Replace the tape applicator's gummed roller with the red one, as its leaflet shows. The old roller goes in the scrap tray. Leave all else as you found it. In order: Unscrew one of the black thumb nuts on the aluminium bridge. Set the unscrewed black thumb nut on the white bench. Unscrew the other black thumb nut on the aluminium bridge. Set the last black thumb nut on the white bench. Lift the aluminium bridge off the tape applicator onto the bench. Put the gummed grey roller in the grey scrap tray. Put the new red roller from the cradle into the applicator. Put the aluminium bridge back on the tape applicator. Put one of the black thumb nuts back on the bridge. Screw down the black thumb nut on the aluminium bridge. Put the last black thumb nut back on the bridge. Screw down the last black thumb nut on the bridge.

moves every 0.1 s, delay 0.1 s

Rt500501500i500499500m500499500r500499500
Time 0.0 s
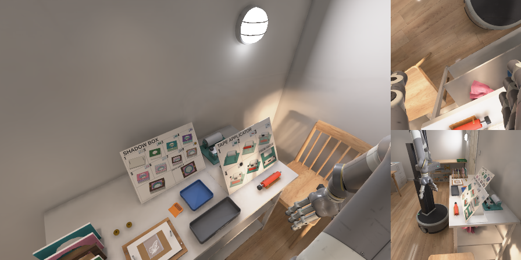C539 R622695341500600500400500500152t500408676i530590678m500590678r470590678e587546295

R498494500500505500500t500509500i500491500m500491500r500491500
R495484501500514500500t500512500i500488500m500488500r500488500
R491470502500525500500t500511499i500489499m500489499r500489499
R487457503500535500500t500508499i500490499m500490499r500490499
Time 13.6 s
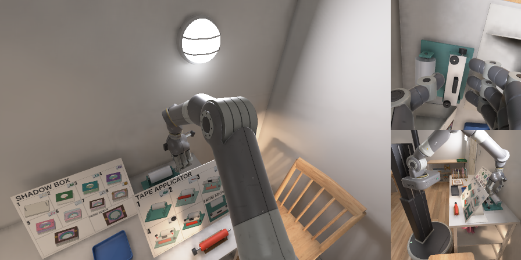C539 R479686408500600500557500418036t500469676i530528678m500528678r470528678e517564334

R499526501
R499521500
R499516500500499500500
R500511500
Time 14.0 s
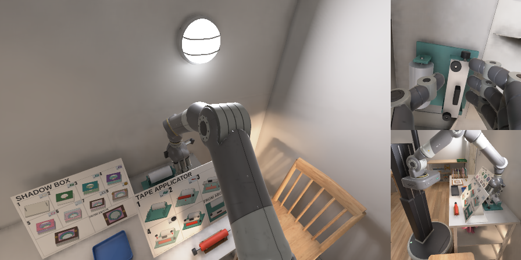C539 R479695408500600500557500418036t500469676i530528678m500528678r470528678e516568337

R500508500
R499504500
hold
R500500500
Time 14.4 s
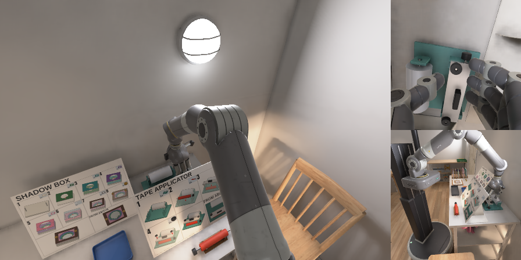C539 R478698408500600500558500418036t500469676i530528678m500528678r470528678e515570338

hold
hold
R500508500
R500516500
R500521500
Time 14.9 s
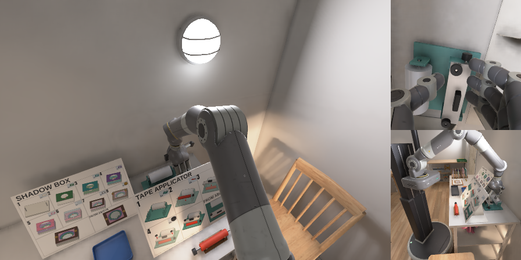C539 R478700409500600500558500418036t500469676i530528678m500528678r470528678e515571339

R500520500
R501516500
R501512500
R500507500
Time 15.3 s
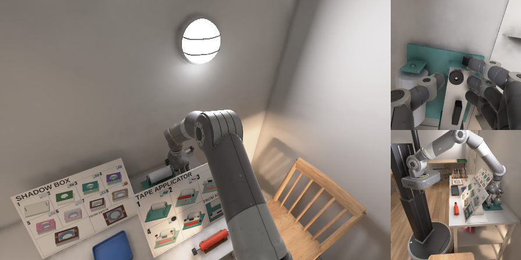C539 R478708408500600500558500418036t500469676i530528678m500528678r470528678e514576341

R500505500
hold
hold
R500501500m500500501r500500501
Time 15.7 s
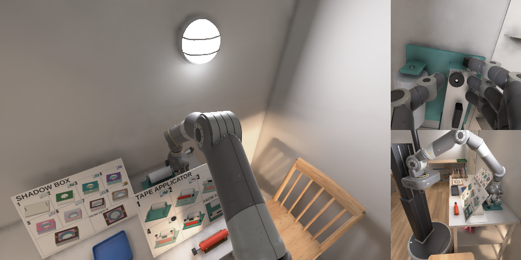C539 R478709409500600500558500418036t500469676i530528678m500528678r470528678e513577342

R500499500
R500498500
hold
hold
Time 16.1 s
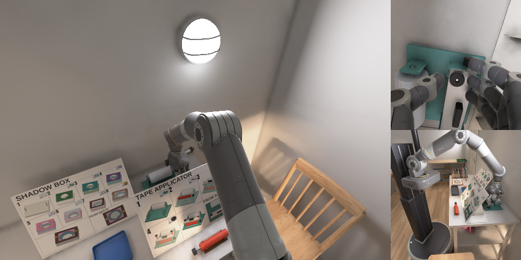C539 R478709409500600500558500418036t500469676i530528678m500529678r470529678e513577341

hold
Rt500509500i500492501m500491500r500491500
Rt500512500i500489501m500488500r500488500
Rt500505500i500497500m500497500r500497500
Rt500503499i500500499m500498499r500499499
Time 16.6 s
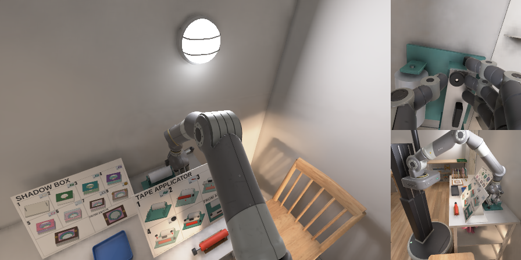C539 R478709409500600500558500418023t500477676i530521679m500523679r470521679e513577341

Rt500505497i500500498m500496497r500499498
Rt500511495i500495498m500492497r500495498
R500500500500488500500r500495498e507501502
R500500499500465500500t500511496i500494499m500491498r500494499
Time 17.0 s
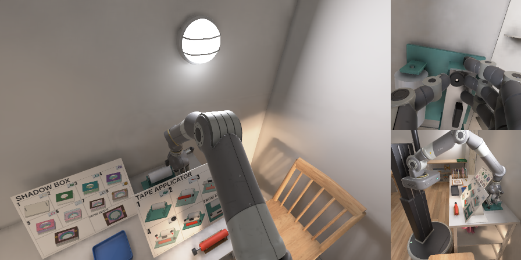C539 R478709409500600500560500420020t500479674i530520677m500523678r470519677e513577341

R500499499500450500500m500490497
R500499499500447501500
R501500499500447501500t500510497i500498500m500489497r500498500e519504506
R501499500500448500500m500488497
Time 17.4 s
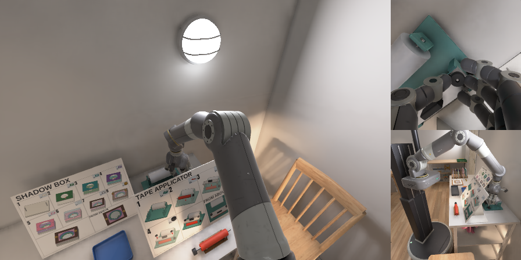C539 R478709408500600500598500481019t500481674i530515676m500523678r470514676e519577343

R501499500500448500500
R501500500500449500500t500511497i500499500m500487497r500498500e519507507
R501500500500449500500m500487496
R501500501500450501500i500499500m500486496
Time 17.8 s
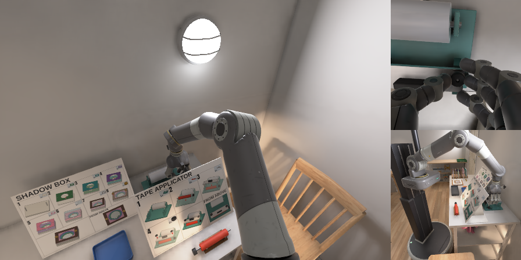C539 R478709408500600500582500557019t500481675i530514676m500523679r470512676e527580346

R500500501500450501500t500512496i500498500e514508505
R500500501500450500500m500486496r500499500
R500500501500450500500
R500500501500450500500
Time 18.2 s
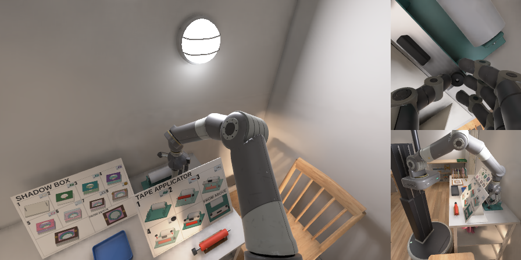C539 R478709408500600500519500598019t500481675i530512676m500523679r470511676e532583348

R500501502500451500500e511509504
R499501502500452500500
R499500501500452501500
R499501501500452501500
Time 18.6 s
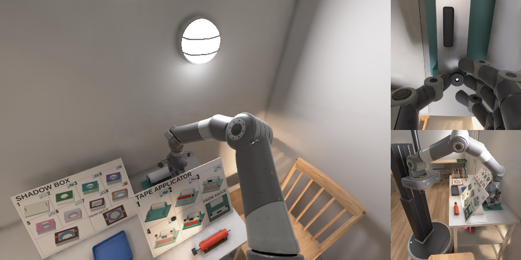C539 R479709408500600500446500584019t500480675i530512676m500523679r470511676e536586349

R499501501500452500500
R498500501500452500500e506508503
R498501501500452500500
R498501500500452500500
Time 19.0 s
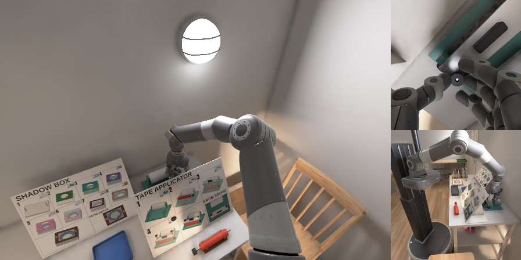C539 R479708408500600500403500526019t500480675i530512676m500523679r470511676e540588350

R498501500500451500500t500511496
R498501500500452500500
R498501500500452500500e505507502
R498501499500452500500
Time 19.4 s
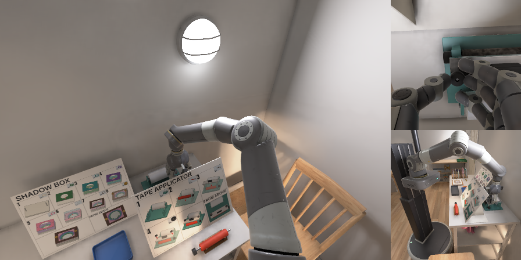C539 R479708409500600500412500453019t500481675i530512676m500523679r470511676e541590350

R498501499500452500500
R498501499499452500500
R498501499499466500500
R499501499500487500500
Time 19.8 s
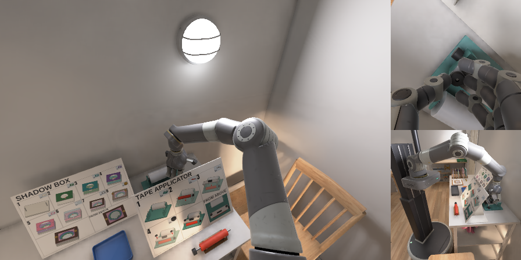C539 R479708409501600500467500406019t500481675i530512676m500523679r470511676e543592351

hold
hold
R499500499t500507498m500491497
R499499499500504500500t500502500m500498500
R500498498499522500500t500499500i500501500m500501500r500501500e488487496
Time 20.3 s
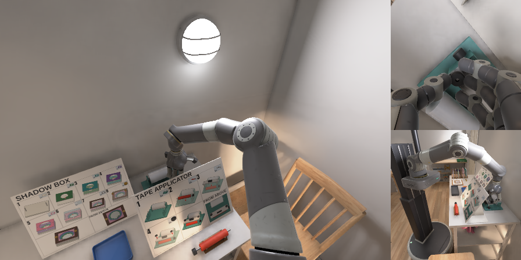C539 R479708409501600500469500405019t500480675i530512676m500523679r470511676e543592351

R500498498499542500500t500498500i500503500m500502500r500503500e472473490
R499498498500552500500t500497499i500504500m500504499r500504500e461470487
R500497499500554500500t500496499i500508500m500505499r500508500e462474486
R501497500500553500500t500494499i500510501m500503499r500511501
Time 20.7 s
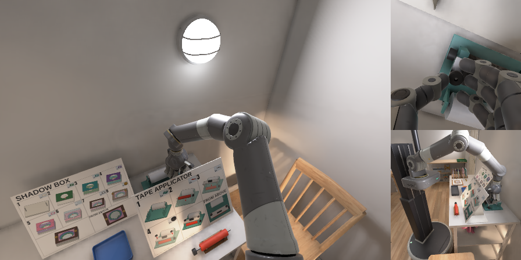C539 R479708408500600500425500434025t500476676i530514676m500525679r470513676e533583348

R501498501500552500500t500494500i500509502r500511502
R501500500500553500500t500497500i500507502m500499500
R500500500500553500500m500499500r500504501
R500499499500552500500
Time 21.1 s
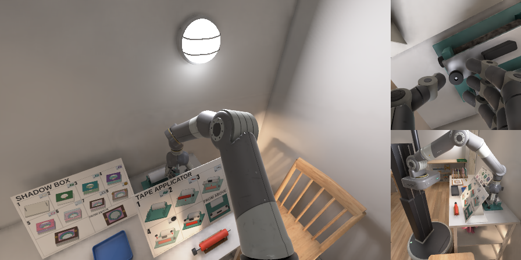C540 R479707408500600499401500510033t500471676i530524678m500528678r470524678e523578344

R500499500500553500500r500501500
R500500500500554500500
R500500500500555499500r500501500
R499500500500555499500
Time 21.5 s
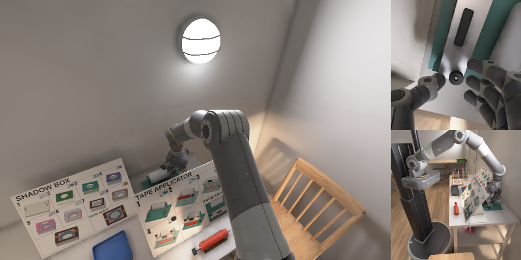C539 R479707408499600500449500586033t500471676i530526678m500527678r470526678e515575341

R499500500500555500500
R500500500500555500500
R501499500500555500500
R500499500500556500500
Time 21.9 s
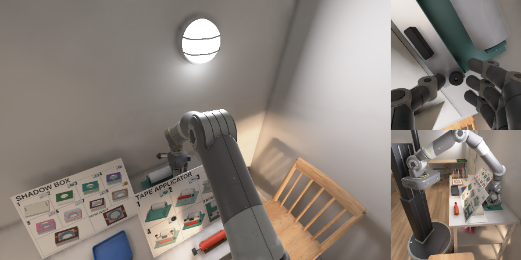C539 R478707408500600500521500598033t500471676i530526678m500527678r470527678e509575339

R499500500500557500500
R499501500500558500500
R500501500500558499500
R501502500500557499500
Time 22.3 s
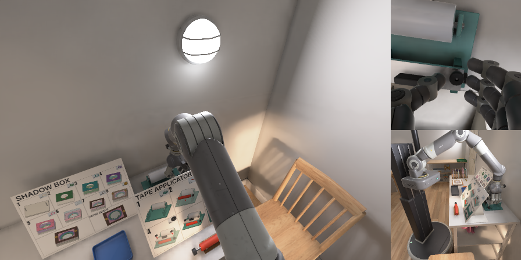C539 R478707408499600500594501535033t500471676i530526678m500527678r470527678e498576334

R500502500501557500500
R500502500500557500500
R500502500500557499500
R500502501500555499500
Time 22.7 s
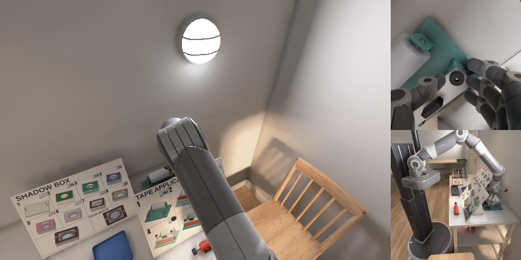C539 R478708408500600500586500449033t500471676i530526678m500527678r470527678e488579331

R500502500500535500500
R501501500500512500500
R501500500
hold
